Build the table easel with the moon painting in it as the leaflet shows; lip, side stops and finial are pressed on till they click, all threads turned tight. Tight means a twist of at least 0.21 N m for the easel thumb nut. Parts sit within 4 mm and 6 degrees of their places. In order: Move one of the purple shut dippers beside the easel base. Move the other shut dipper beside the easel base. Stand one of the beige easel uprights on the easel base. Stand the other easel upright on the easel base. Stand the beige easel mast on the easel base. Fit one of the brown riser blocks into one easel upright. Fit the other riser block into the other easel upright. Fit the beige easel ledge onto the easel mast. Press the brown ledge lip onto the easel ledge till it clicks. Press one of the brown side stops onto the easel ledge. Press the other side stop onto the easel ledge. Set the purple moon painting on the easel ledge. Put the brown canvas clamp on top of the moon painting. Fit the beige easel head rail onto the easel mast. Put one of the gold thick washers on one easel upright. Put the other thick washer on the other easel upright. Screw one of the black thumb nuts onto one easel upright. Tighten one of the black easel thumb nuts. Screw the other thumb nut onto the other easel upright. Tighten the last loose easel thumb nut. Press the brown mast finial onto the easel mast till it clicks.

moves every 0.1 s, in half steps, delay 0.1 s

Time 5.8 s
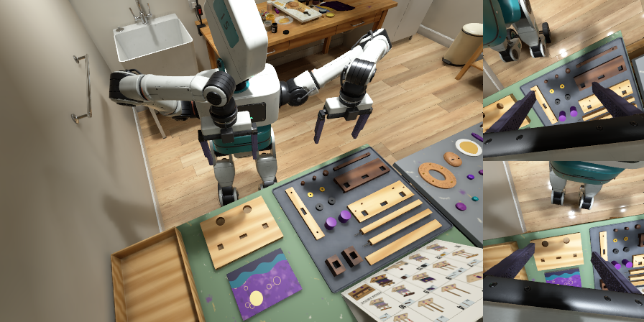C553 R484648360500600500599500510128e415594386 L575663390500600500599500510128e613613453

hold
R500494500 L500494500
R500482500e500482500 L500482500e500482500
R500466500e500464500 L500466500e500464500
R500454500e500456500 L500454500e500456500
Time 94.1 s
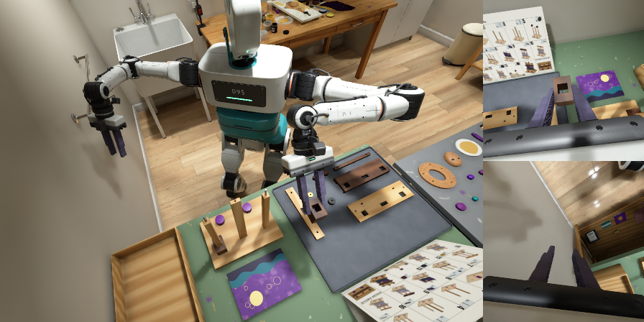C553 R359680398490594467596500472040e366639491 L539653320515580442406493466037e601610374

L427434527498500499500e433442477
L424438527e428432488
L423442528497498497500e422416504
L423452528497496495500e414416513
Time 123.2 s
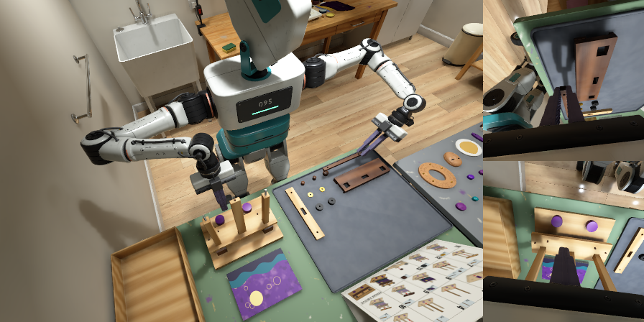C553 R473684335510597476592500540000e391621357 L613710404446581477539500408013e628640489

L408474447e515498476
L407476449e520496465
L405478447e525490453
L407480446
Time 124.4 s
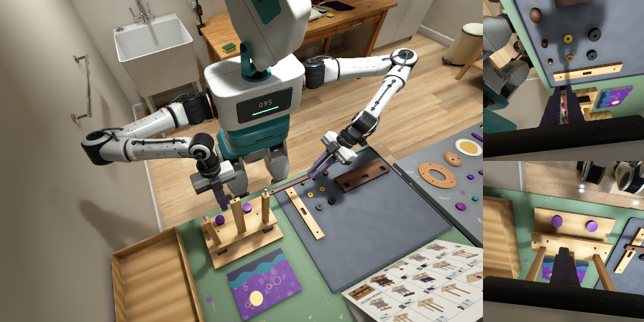C553 R473684335510597476592500540000e391621357 L551696369445580477539500408013e637627435

L409490440e464468379
L410492438e453476383
L410494436499498502500e444480391
L410496436e433482397
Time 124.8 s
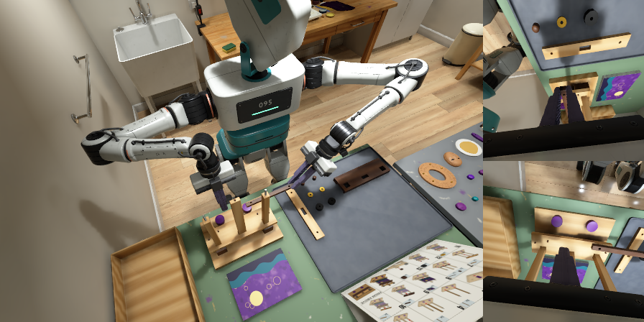C553 R473684335510597476592500540000e391621357 L533695359445580477539500408013e630622415

L412498434e426488405
L413502433
L425510443
L444516454
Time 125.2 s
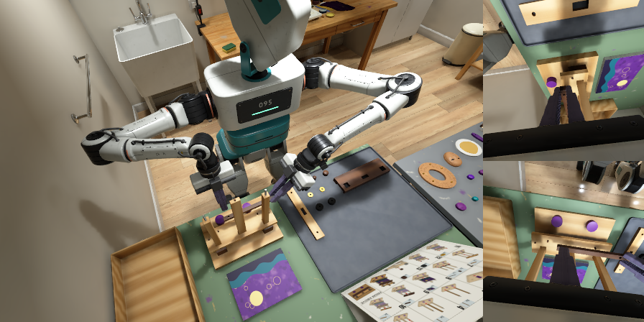C553 R473684335510597476592500540000e391621357 L512695346445580477539501408013e614619394

L467524468
L486532485
L497528495
Le498498499
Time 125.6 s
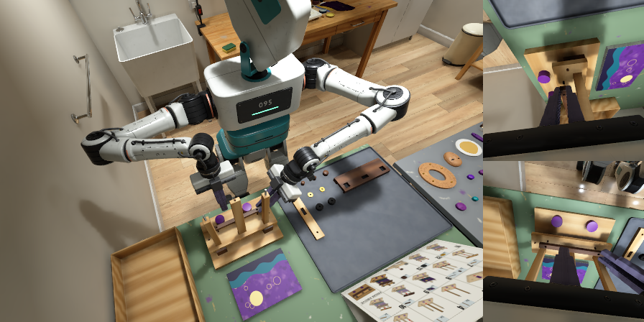C553 R473684335510597476592500540000e391621357 L503700340445580477540501408013e605623386

L501502498
hold
hold
L500502500
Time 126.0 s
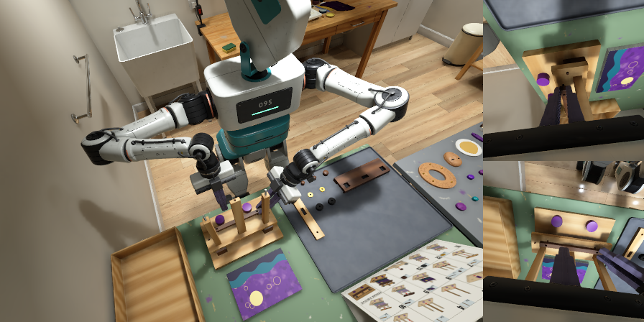C553 R473684335510597476592500540000e391621358 L504701339445580476540500408013e605623386

L501506498
L501510498498500499500
L502512501
L500512503
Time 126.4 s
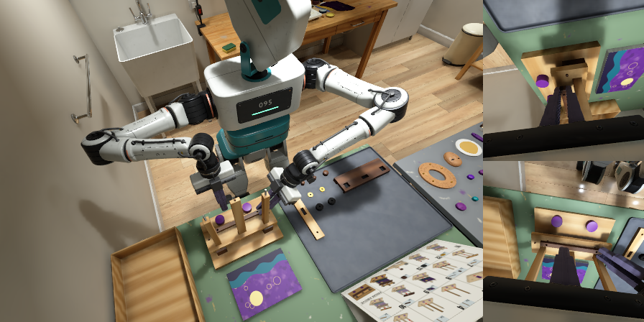C553 R473684335510597476592500540000e391621358 L504703339445580476540499408013e605624386

L500512500
L500512500
L500510500
hold
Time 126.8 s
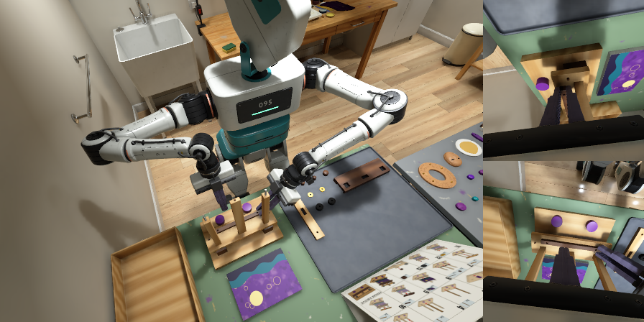C553 R473684335510597476592500540000e391621358 L504705339445580475540499408013e605625385

hold
R518524489
R535546478
R542554473
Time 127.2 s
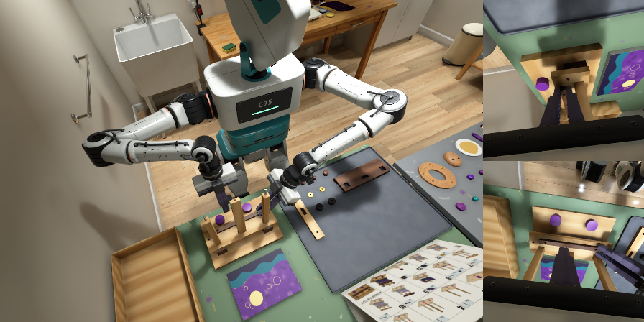C553 R477689333510597476592500540000e395622354 L504705339445580475540499408013e605625385

R541554474
R531556479
R520556486e525512480
R510542495
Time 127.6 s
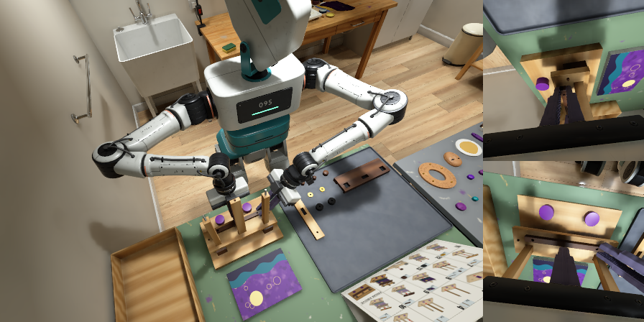C553 R483700328510597477592500540000e402624347 L504705339444579475540499408013e605625385

R503526500
R500518500
R500522500
R498524499
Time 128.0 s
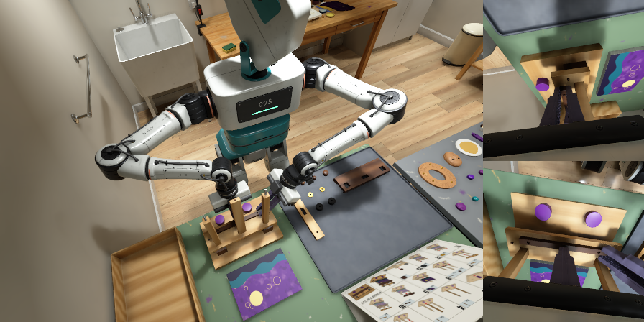C553 R484704328510596475592500540000e403625346 L504706339445580475540499408013e604625385

hold
hold
R500510497
R500496497 L501502498503500500510
R500494497 L501502498503500500507
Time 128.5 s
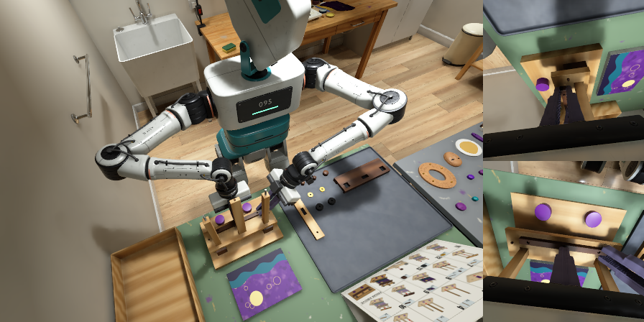C553 R484704328510597476592500540000e403625346 L504706339445580475540499408013e605625385

hold
hold
hold
hold
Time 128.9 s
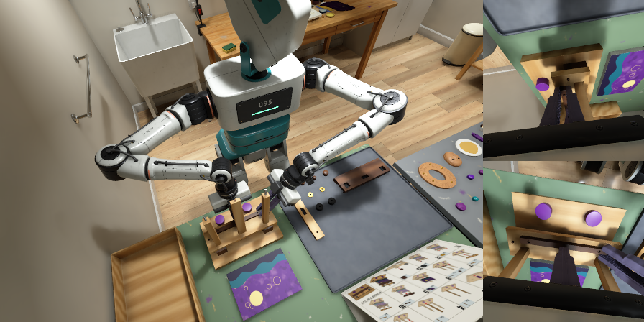C553 R484703328510597476592500540000e403625346 L504706339445580476540500408018e605625385

R500498503 L500500500
R498488514 L507490504
R495476527500498500500 L518474510498500499500
R496462544502496501500 L531456516
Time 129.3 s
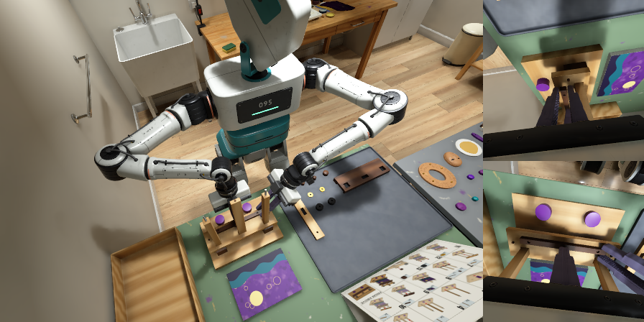C553 R484702329510597476592500540000e403624346 L505705339445580476540500408020e605625386

R500454558503492503500 L541450523500500497500
R516462561505480504500 L559462533502500494500e542468547
R536476560507464504500e532472485 L576480544506500490500e548474555
R564486563509450502500e556472472 L592494553506502490500e560492571
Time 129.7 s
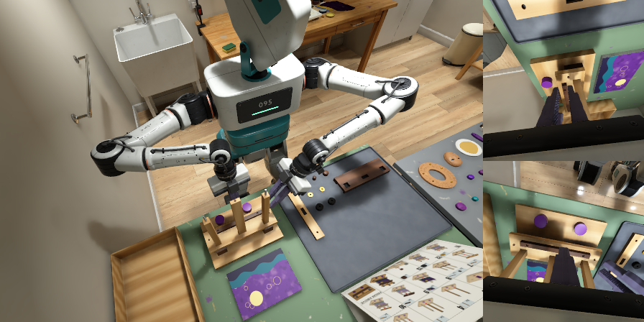C553 R485693341511597479588500547000e403620347 L514696345447581476540498408020e614619394

R586490569508442499526e581478462 L603502558504502493500e568502590
R600498571507438498500e596486459 L609508560504500495500e570514603
R607504569504436495500e604494463 L609510560e564522613
R611510564502436491500e608504469 L608512562503500497500e552528624
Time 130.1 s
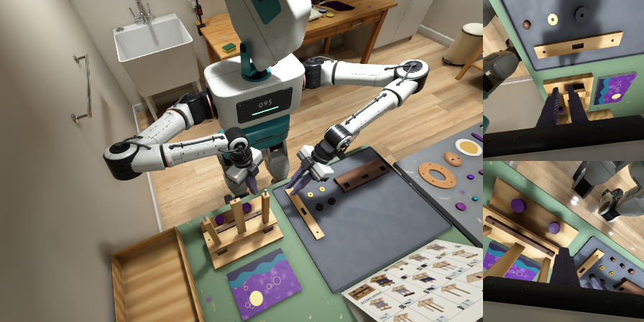C553 R506691357518598491555497583012e426615337 L539695358452585478540499408020e632620420

R612514563501436490500 L610510563e539530629
R613522558499438489500 L610510563504500495500
R613528556498438490500 L611510561
R609538552496436489500 L609510560502500494500
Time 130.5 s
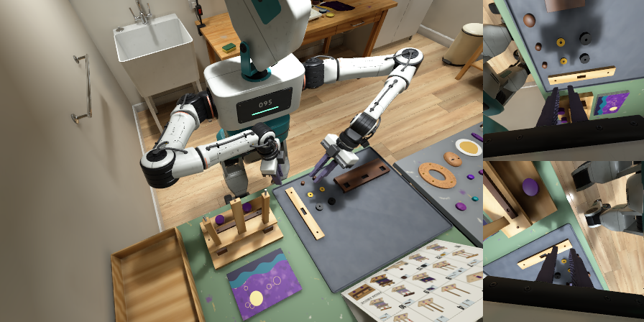C553 R531695370525597502510495599026e452619333 L564697371454586479540499408020e639628449

R601548545496438489500 L610508563502500494500
R578554533495448490500e572540509 L610506563504500495500
R554556520495460493500 L610504563505500494500
R529552509498476496500 L604500563505500491500
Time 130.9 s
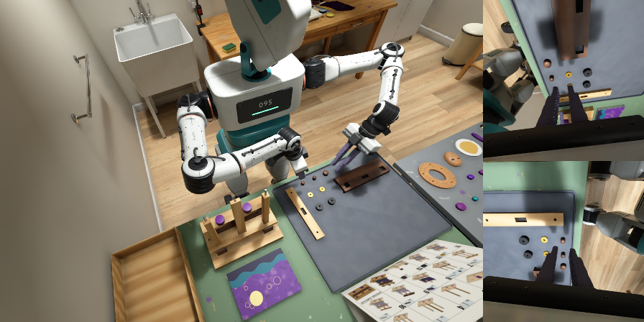C553 R550706379528595511466499594026e469628334 L588699385456588480540499408020e635636473

R510542501 L594498560505500491500
R503524497498500499500 L571496543505500494500
L546498526504500495500e490514518
L524500512
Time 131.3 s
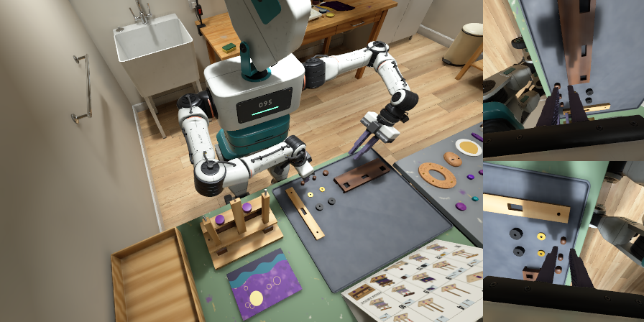C553 R553713380528595513460499592026e471632335 L605698395460590482540500408020e631640483

hold
hold
R498500499 L500502500501500498500
hold
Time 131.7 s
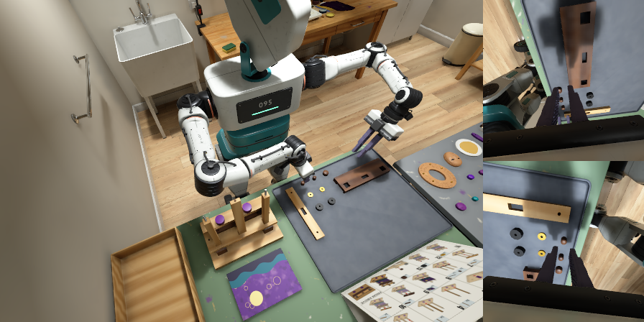C553 R553713380528595513460500592026e471632335 L607698396461590483540500408020e631641483

R500502500
R500512500
R498524499
R497536497
